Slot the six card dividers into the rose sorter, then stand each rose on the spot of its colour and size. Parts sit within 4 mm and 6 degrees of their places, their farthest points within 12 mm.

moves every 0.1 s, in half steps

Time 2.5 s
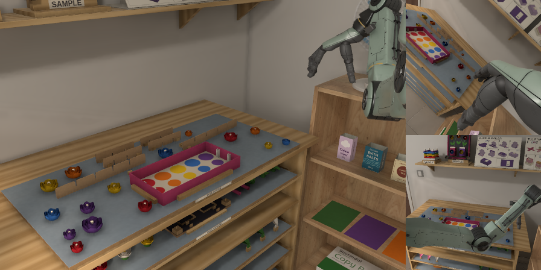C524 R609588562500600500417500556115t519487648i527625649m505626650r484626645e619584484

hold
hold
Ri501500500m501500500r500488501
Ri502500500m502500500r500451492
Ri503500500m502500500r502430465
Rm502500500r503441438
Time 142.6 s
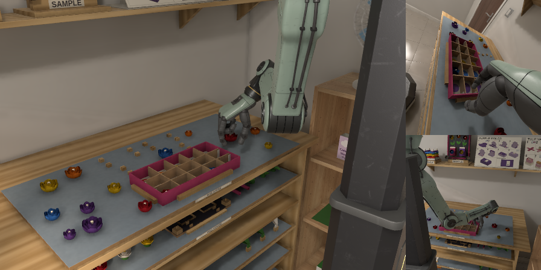C524 R529642550500600499401499484023t519527649i520586650m507552590r487548579e551588473

R580506566501524498500
R580504566501524498500
R580504566501524498500
R579504565501524498500
R576504562501522498500
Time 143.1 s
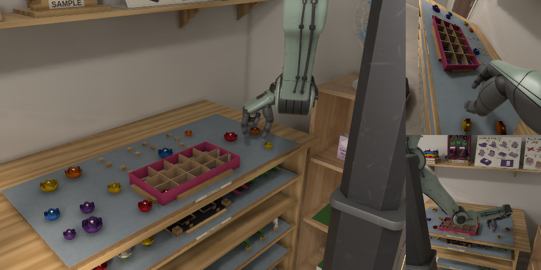C524 R551644568499600499400500507024t519526649i520586650m507552590r487548579e561581487

R568506556501520498500
R557506548501516498500
R541510536503512500500
R529512525504508498500
R514508511501504498500
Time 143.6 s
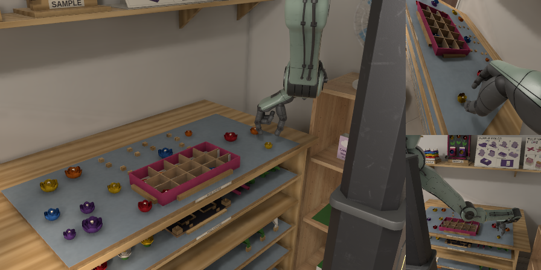C524 R563647578500600500402500519024t519526649i520586650m507552590r487548579e569572497

R503502502
hold
R498500499501500498500
R500500500
R498502499
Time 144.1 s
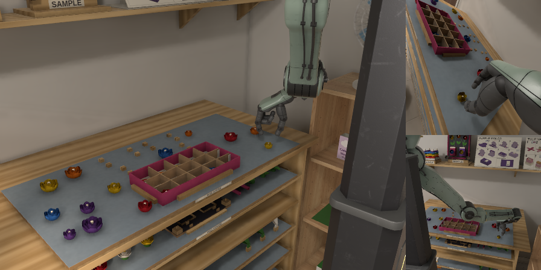C524 R563647578500600500402500519024t519526649i520586650m507552590r487548579e569572497

R498514493
R497528488
R498538489
R499538494
R501532498
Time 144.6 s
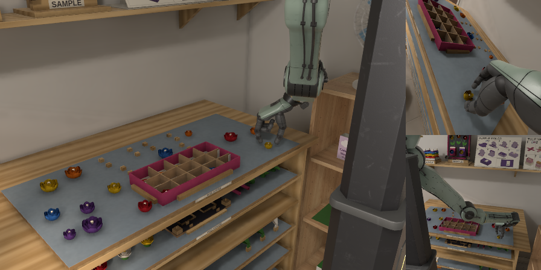C524 R563655576500600500402500519024t519526649i520586650m507552590r487548579e569572497

R501524498
R500512500
hold
hold
hold
Rt500502500i499498500
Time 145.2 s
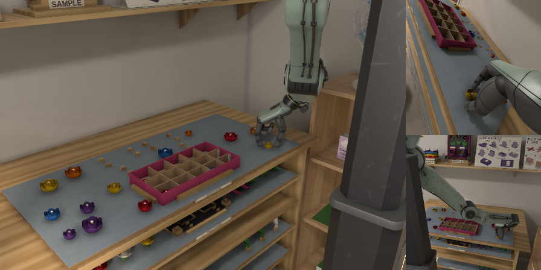C524 R563658576500600500402500519024t519526649i520586650m507552590r487548579e569571498

Rt500506500i500495500
Ri500495500
Ri500494500
Rt500504500i500494500
Ri501494500
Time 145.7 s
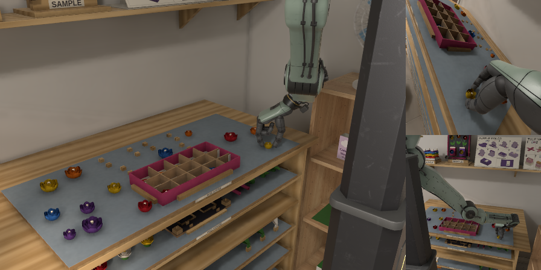C524 R563658576500600500402500519014t519532649i520579651m507552589r487548579e569571498

Rt500499500i500498500
Rt501503499i501495498m500500498r500500499
R500496500m501500496r500500497
R500480500t501506499i501495499r500500496
R498462499i500496500m500500496
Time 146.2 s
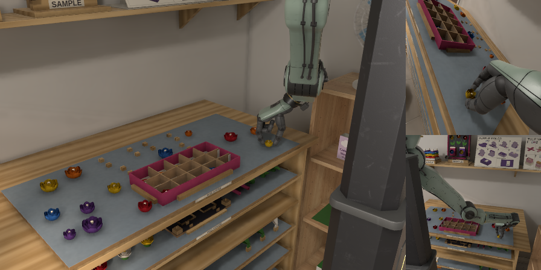C524 R563654576500600500402500519014t520532648i521578650m508552586r487549576e569572497

R492444491500496500500m500500497r500500497
R480436480500494500500m500500497r500501497
R457450460500490500500
R436472439499486502500
R424490428497486500500
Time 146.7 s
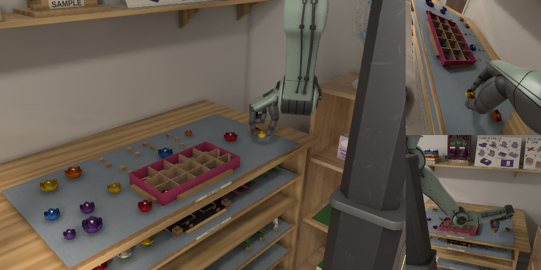C524 R552642566500600501401500511013t520532649i520578651m508552582r487550573e563581486

R424500425497486500500
R422502424499484502500
R424502425499484502500
R424502425499486502500
R423502426499486502500
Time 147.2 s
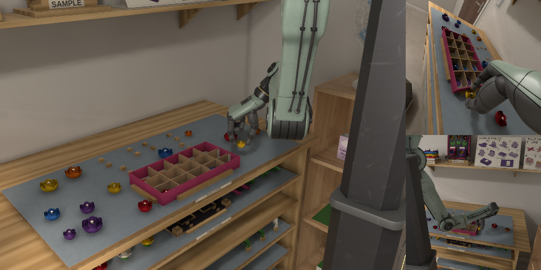C524 R531642545501600501400501497013t520533649i520578651m508552582r487550573e553590468

R423502426499486502500
R424500428499486502500
R426500426499486502500
R427500427499486502500
R428502430499486502500
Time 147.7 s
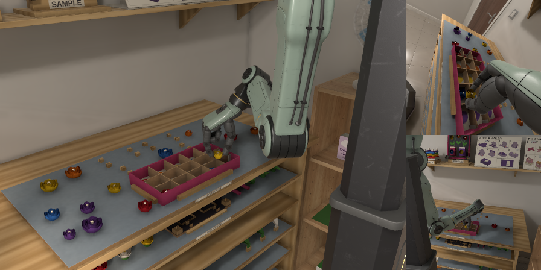C524 R511642525501600501401501484013t520533649i520578651m508552582r487550573e548594451

R433502436499486502500
R444508445499490502500
R455514456499492502500
R472520474
R487524488
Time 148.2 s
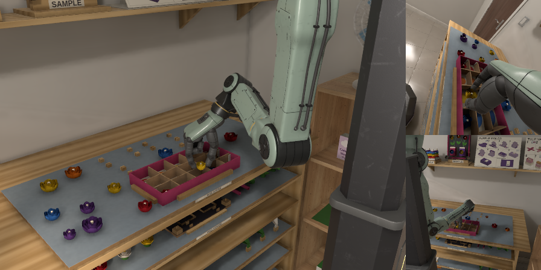C524 R499646513501600501403501476013t520533649i520578651m508552582r487550573e547595443

R495516496499500502500
R498506499
hold
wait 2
R498500499
hold
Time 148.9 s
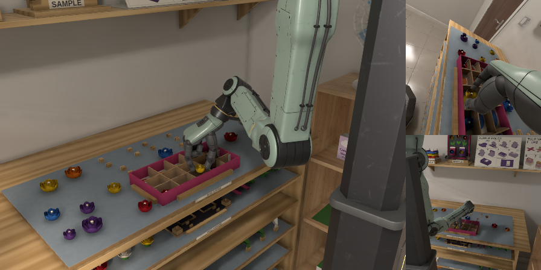C524 R498647513500600500403500476013t520533649i520578651m508552582r487550573e547596442

hold
hold
Rt499495500i500501500m500501499
Rt498494501i499503501
Rt498494501
Rt498494501i500503501
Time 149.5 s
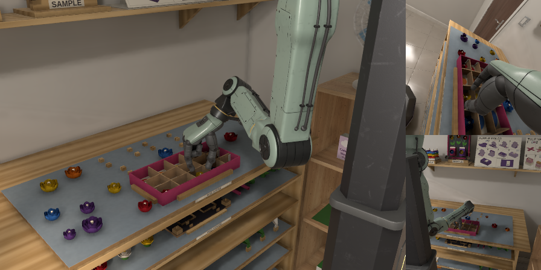C524 R498647513500600500403500476021t518527649i520580651m508553581r487550573e547596442

Rt498494501i500503501
Rt498494500
Rt499494500i501503500
Rt499494500i501503500
Rt499494500
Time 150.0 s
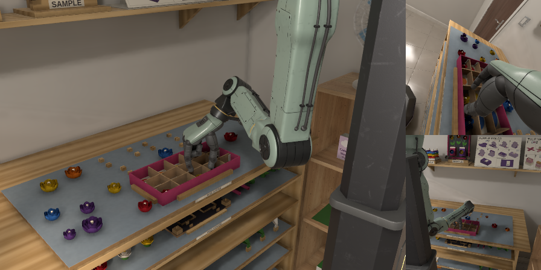C524 R498647513500600500403500476032t516518650i521585652m508553581r487550573e547596442

Rt499494500i501503500
Rt499494500i501503500
Rt499494500i501503501
R500498500t504497499i499488498m499499508r500499507
R502494501500504500500t505495499i499483498
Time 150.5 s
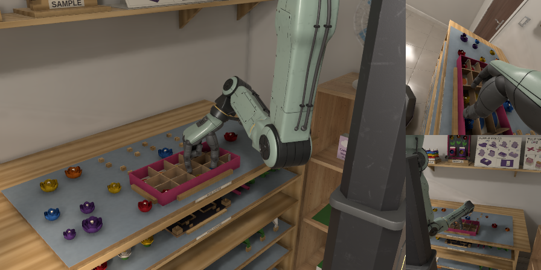C524 R498647513500600500403500476041t515510650i522586653m508553583r487549574e547596442

R502490501500506500500i500483498
R502492501500504500500t502501499
Rt500505500i500495500
R500500500t500506500i500498500
Rt500507500
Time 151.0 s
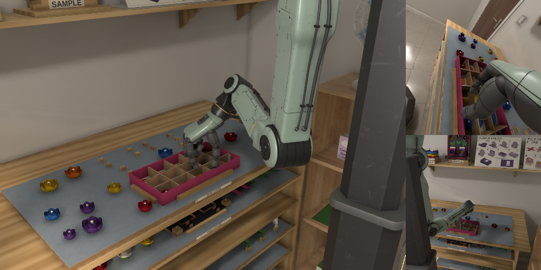C524 R498646513500600500402500479030t520511649i521569651m507552589r487549580e547596442

Rt500508500
Rt500509500
Rt500509500
Rt500508500
Rt500508500
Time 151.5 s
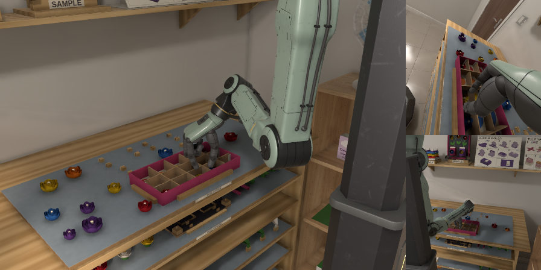C524 R498646513500600500402500479017t520524649i522568651m507552589r487549580e547596442

Rt500507500
Rt500507500
Rt499507500
Rt499507500
Rt500507500
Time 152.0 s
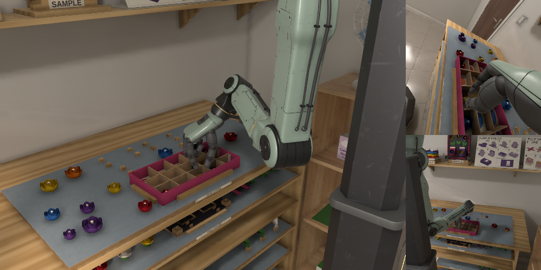C524 R498646513500600500402500479006t519535649i522568651m507552589r487549580e547596442

Rt500506500
Rt500506500
hold
Rt501505498i501495498m500500499r500500499
Rt500503500i500500499m501500500r499500500
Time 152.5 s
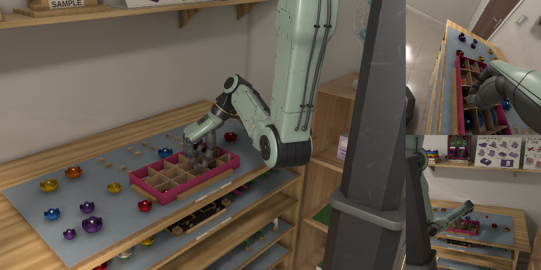C524 R498646513500600500402500479000t520543649i522567650m507552589r487549580e547596442

Ri500501500
Rm500500501r500500501
hold
hold
R500514500
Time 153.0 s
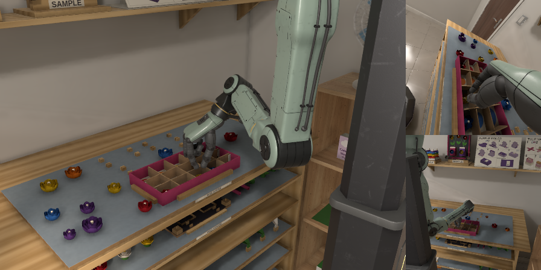C524 R498646513500600500402500479000t520545649i522568650m508552590r487549580e547596442

R500528500500502500500
R500528500
R500522500
R500518500
R500514500
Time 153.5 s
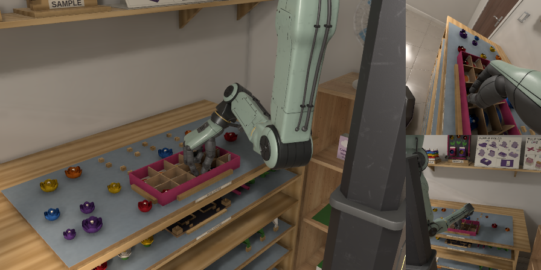C524 R498653513500600500402500480000t520545649i522568650m508552590r487549580e547596441

R497508500
R496504502
R495504504
R494504505
hold
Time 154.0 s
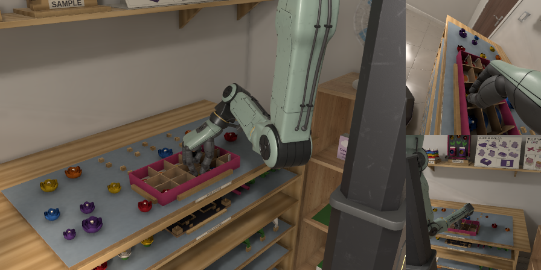C524 R497653514500600500402500480000t520545649i522568650m508552590r487549580e547596442

Rt500500499
R500498500t499500499
R500488500
R499474502
R499462502
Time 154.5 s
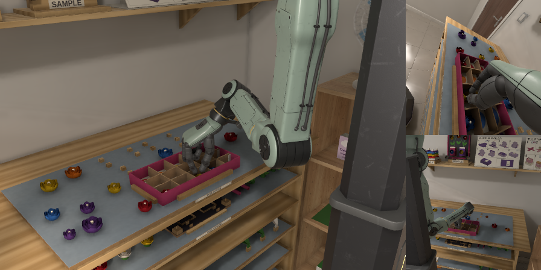C524 R497649514500600500402500480000t519545648i522568650m508552590r487549580e547596442

R497452510
R495450524
R494468531
R495490529
R497500518
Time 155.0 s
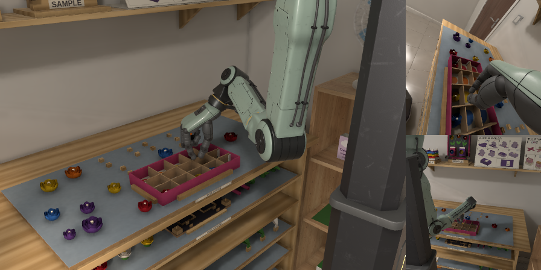C524 R496641520500600500402500480000t519545648i522568650m508552590r487549580e546595448

hold
hold
hold
R515506506
R533514513
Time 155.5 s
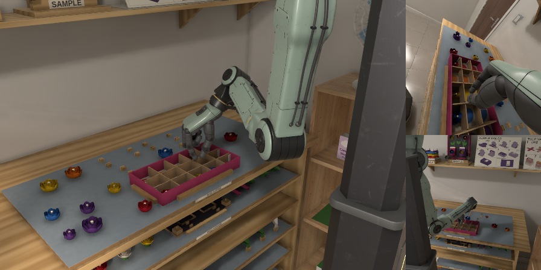C524 R498642521500600500402500480000t519545648i522568650m508552590r487549580e546595449

R544516515
R545516514
R539516512
R530512510500500500500
R515506506
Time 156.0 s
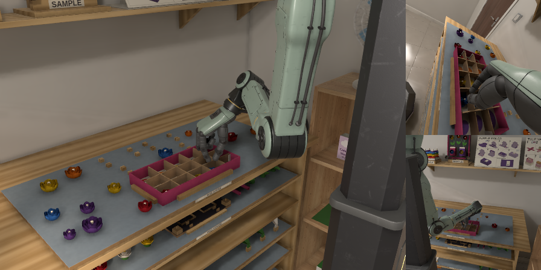C524 R508646525499600500402499480000t519545648i522568650m508552590r487549580e547595451

R503502502
hold
hold
R500514500
R500526500
R500528500
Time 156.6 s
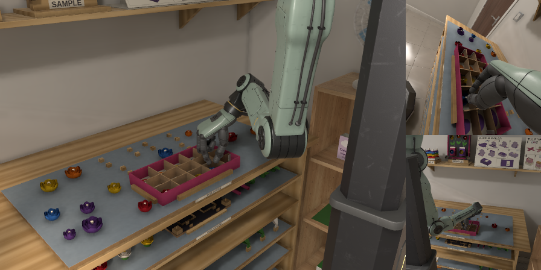C524 R508649525500600500402500480000t519545648i522568650m508552590r487549580e547595451

R501522498
R501518498
R500514500
R503508500
R506504502i500499500
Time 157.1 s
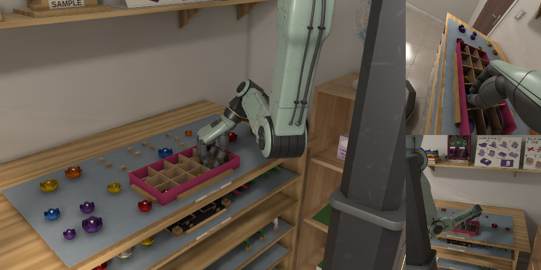C524 R509653525500600500402500480000t519545648i522568650m508552590r487549580e547595451

Rt501503499i501495498m500500498r500500498
Rm500499496r500500496
R502496501
R501488498m500500496r500500496
R500474500i500498500m500500496r500500497
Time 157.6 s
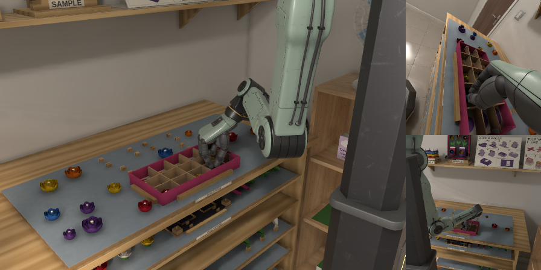C524 R509652525500600500402500480000t520547647i523564649m508552585r487549576e547595451

R499462502m500500496r500500497
R498452513t500497501i499504501m500501506r500500505
R495452524t500499501i500502501m500501506
R493468532t500498501i500504501m500500503
R493490532i500502501m500500502
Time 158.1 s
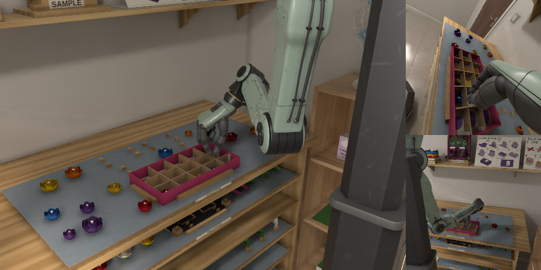C524 R508641529500600500402500480000t520545648i522567650m508552588r487549579e547594456

R495500519
hold
hold
hold
hold
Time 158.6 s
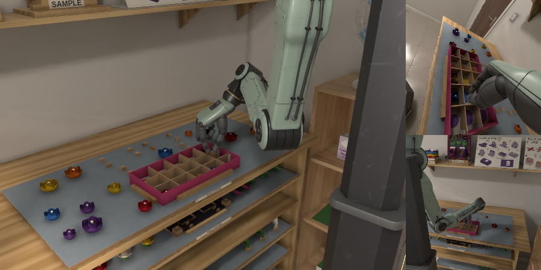C524 R508641532500600500402500480000t520544648i522568651m508552590r487549579e546593458

R480500490t500498500i500501499
R460502477t500495500i499505499
R441502465500498500500t500492500i499508500
R427502457t500490500i498511500
R417502454t500489500i498511500
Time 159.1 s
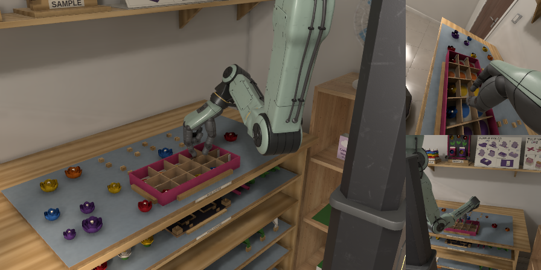C524 R496641525500600500402500479008t519537648i521576650m508552590r487549579e544594454

R413504452t500489500i498511500
R412504451t500488500i499511500
R410502449t500491500i500509500
R409502448i500505500
R410504449499498502500
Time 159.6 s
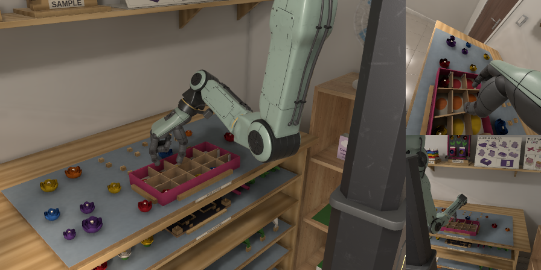C524 R471642511501600500402501479031t519522648i520591650m508552590r487549579e541595449

R410504449
R409502451
R409502451500500503500
R410502449
R410502449
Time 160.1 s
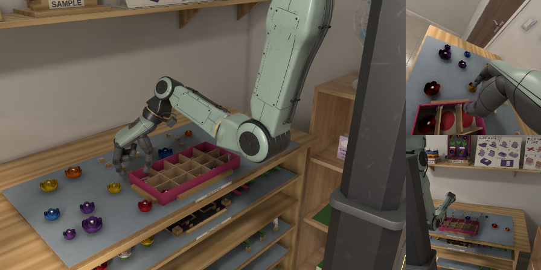C524 R446643498501600500402501478032t519521648i520591650m508552590r487549579e535594449

R409502451500498503500
R409502451
R409504451
R409502451
R409500451
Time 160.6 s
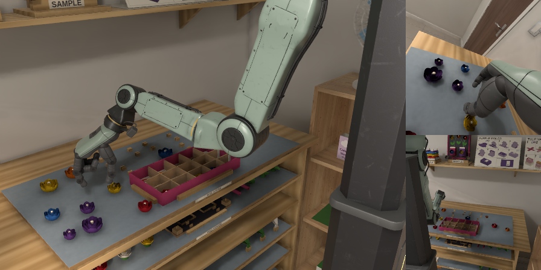C524 R422644484501600500403501477032t519521648i520591650m508552590r487549579e523591451

R411502452
R415502453499498502500
R425502460
R435504466
R452508474
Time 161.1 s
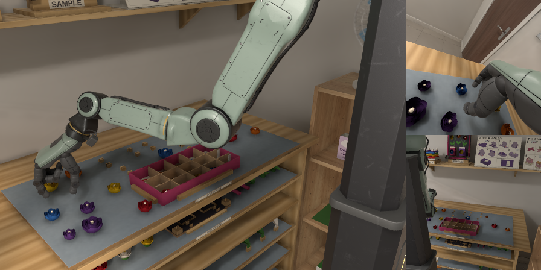C524 R400645472501600500403501476032t519521648i520591650m508552590r487549579e507585452

R466512482
R483508492
R496502499
hold
hold
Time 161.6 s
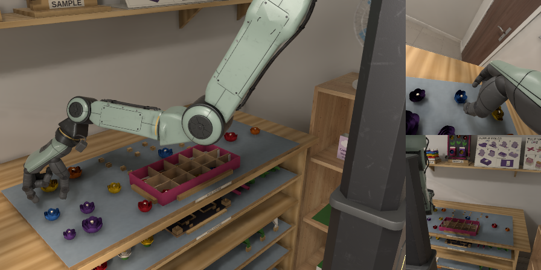C524 R395647469500600500403500476032t519521648i520591650m508552590r487549579e504584452

R503514492
R506528485
R506536485
R504536488
R503532492
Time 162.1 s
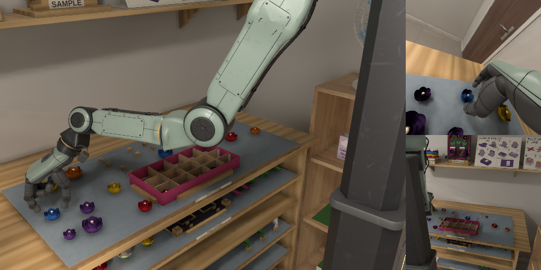C524 R396654466500600500403500476032t519521648i520591650m508552590r487549579e505585450

R502524497
hold
R500502500
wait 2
Rt500502500i500499500
Rt500505500i500495500
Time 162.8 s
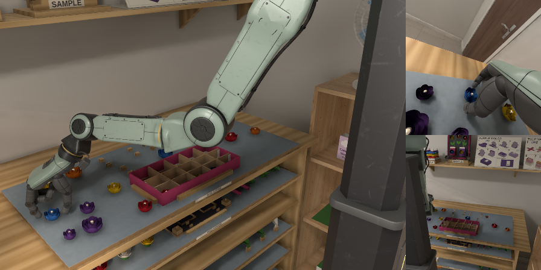C524 R397657466500600500403500476030t519522648i520591650m508552590r487549579e505584450

Rt500505500
Rt500504500i500495500
Rt500504500i500495500
Ri500495500
Rt500499500i500498500
Rt500502499i500497499m500500499r500500499
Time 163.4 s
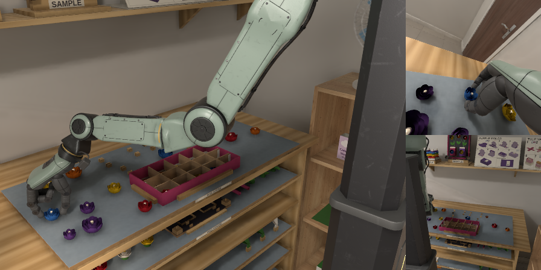C524 R397657466500600500403500476023t519527649i520585650m508552590r487549579e505584450

R500496500t500504499i500496499m500500496r500500497
R500482500t500506499i500496499r500500496
R502462501m500500496
R511444506t501505500m500500496r500500497
R525436514t501504500m500500496r500501497
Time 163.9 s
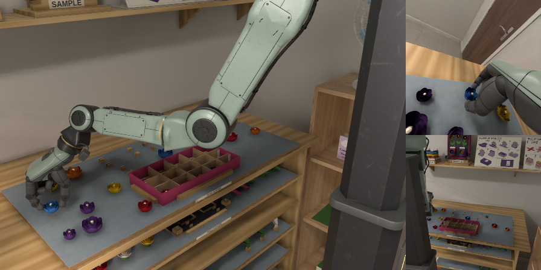C524 R398649466500600500403500476021t519528648i520584650m508552584r487549575e507585450

R550452533i501496500m500500497r500501497
R574476548
R586492555
R589498558t500505499i500494499m500501499
R589502558
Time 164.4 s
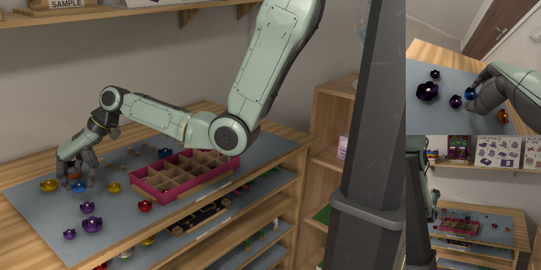C524 R417642479499600500403499476022t519528649i520584650m508553581r487550572e521591450

R588502557
R589502558501500498500
R589502558
R589502558
R589502558
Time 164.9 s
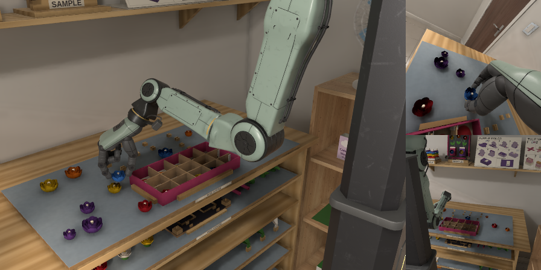C524 R441642494499600500403499476022t519528648i520584650m508553580r487550572e533594449

R589502558
R588502559
R588502557
R589500558
R589500558
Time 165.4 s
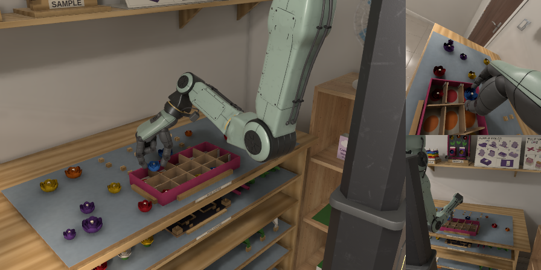C524 R465642510499600500403499476022t519528648i520584650m508553580r487550572e540594450

R588502559
R588502559
R588500559
R584500554
R578502552
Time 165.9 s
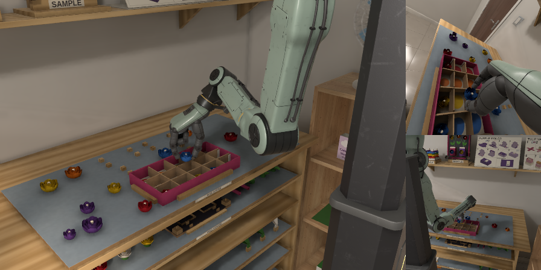C524 R489642525499600500403499476022t519528648i520584650m508553580r487550572e543593456

R566510545
R553518536
R533522523
R516524509
R505516504
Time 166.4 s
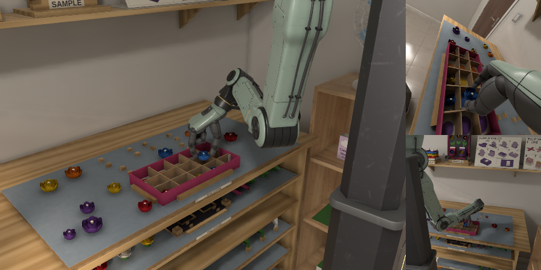C524 R501647533499600500403499476022t519528648i520584650m508553580r487550572e545592461

R502506501
R500500500
hold
Rt499495500i500502500r500500499
Rt499494500i500503500
Rt498493501
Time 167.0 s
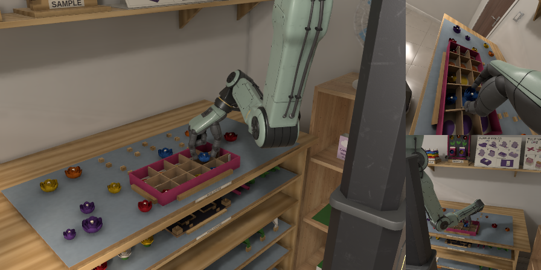C524 R502648533500600500403500476026t519524648i520585650m508553580r487550571e545592461

Rt498493500i500503500
Rt498493500i500503500
Rt499493500i501503500
Rt499495500i501503500
Rt499496500i500503500
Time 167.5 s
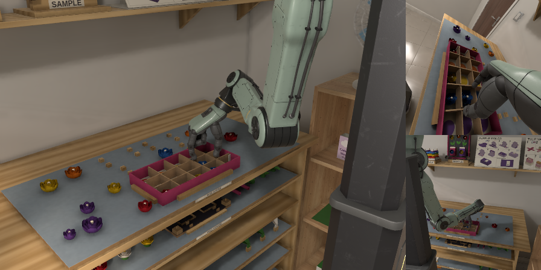C524 R502648533500600500403500476038t516514649i520590650m508553580r487550571e545592461

Rt500496500i501503500
Rt500497500i501503500
Rt500497500i501503500
Rt499497500i501503500
Ri501503500
